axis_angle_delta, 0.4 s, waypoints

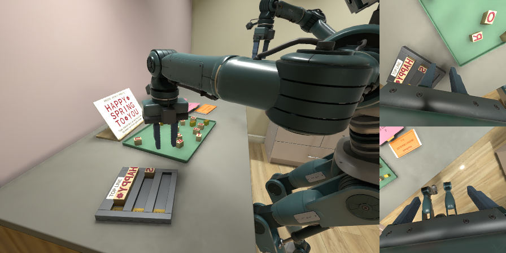R 393 -136 277, 0 0 -100, 0 -100 0, 110. L 381 492 79, 0 1 -100, -49 -87 -1, 33. Base. Camera 60 784 338, 57 -70 -43, -77 -64 3

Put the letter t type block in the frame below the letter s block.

right position: 0.0 0.0 0.0
left position: 1.3 -11.5 -0.1; rotation: -0.01 -0.01 1.00 37.2
base: 0.0 0.0 0.0
